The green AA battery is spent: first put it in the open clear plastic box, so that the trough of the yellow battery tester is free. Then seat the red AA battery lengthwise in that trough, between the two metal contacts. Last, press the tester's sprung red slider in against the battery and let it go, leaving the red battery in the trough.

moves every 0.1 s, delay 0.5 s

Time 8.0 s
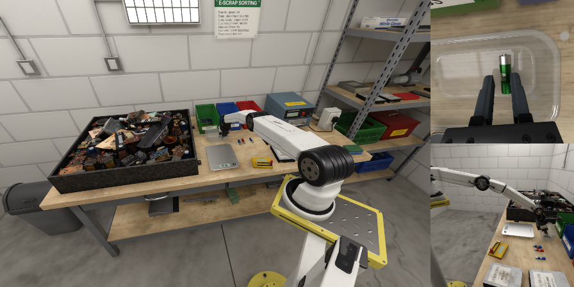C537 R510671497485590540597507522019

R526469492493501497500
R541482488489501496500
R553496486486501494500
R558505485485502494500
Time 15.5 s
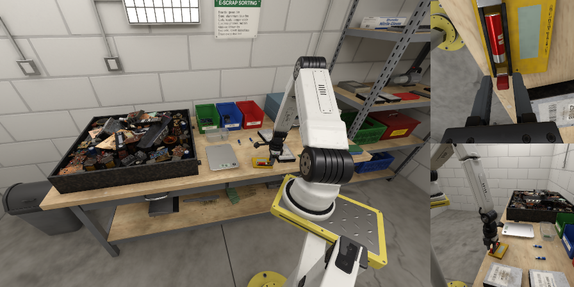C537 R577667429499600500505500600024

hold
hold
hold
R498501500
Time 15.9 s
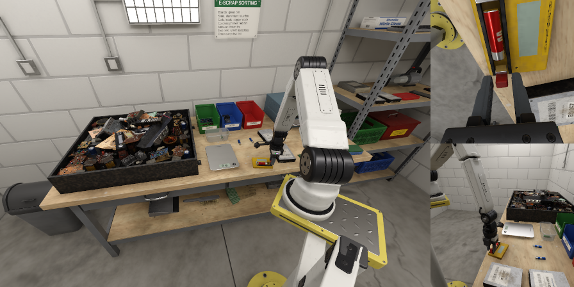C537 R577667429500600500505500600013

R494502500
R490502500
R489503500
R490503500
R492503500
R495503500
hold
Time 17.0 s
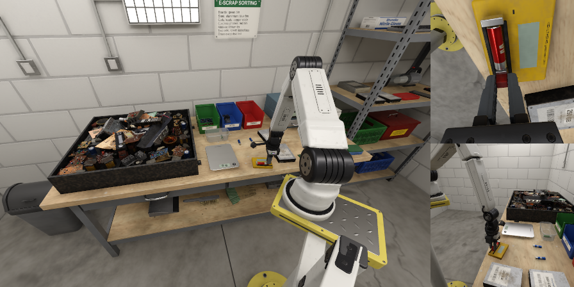C537 R572667429500600500505500600013

hold
R500497500
R500491500
R500479500500500500540
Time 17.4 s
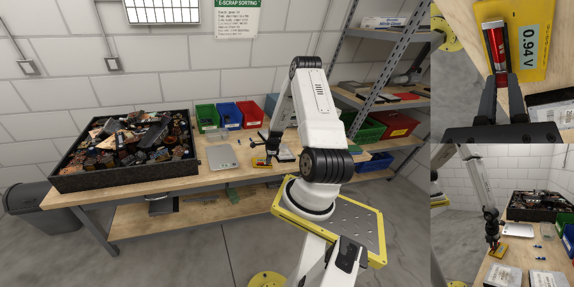C537 R572667429500600500505500600019

R500465500500500500540
R500455500500500500532
R500451499
R500457499
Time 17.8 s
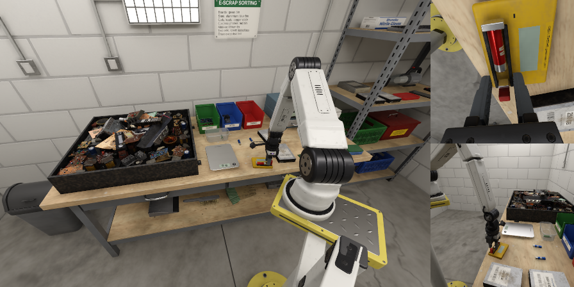C537 R572668429500600500505500600026

R500470500
R500484500
R500493500
hold
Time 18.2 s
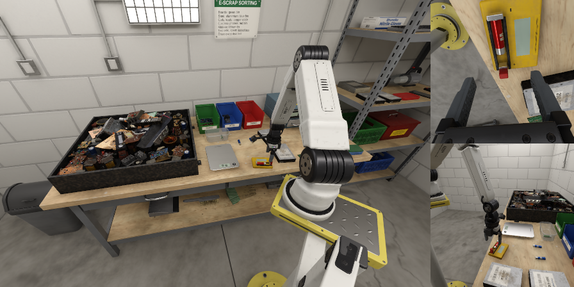C537 R572655429500600500505500600068

hold
hold
hold
hold
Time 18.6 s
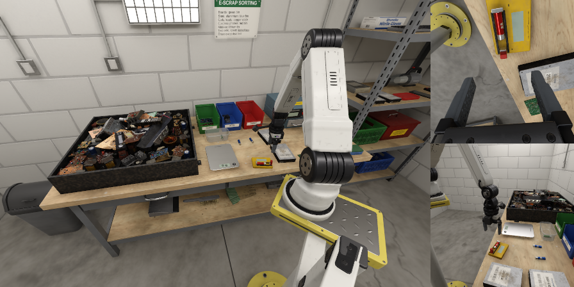C537 R572641429500600500505500600068

hold
hold
hold
hold
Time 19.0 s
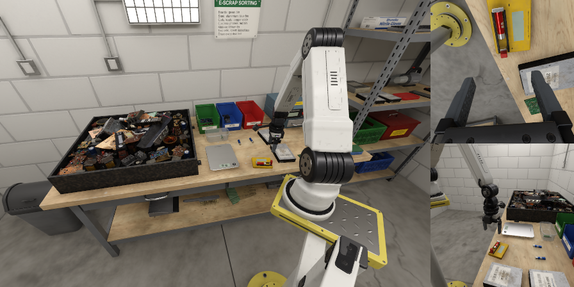C537 R572640429500600500505500600068

hold
hold
hold
hold
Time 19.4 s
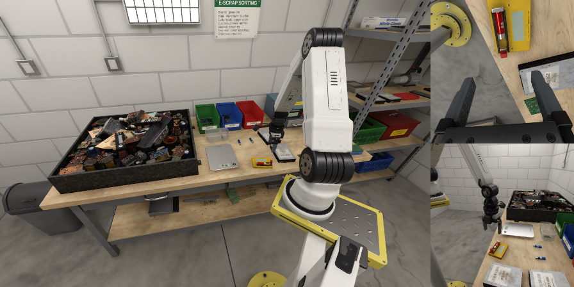C537 R572640429500600500505500600068

done
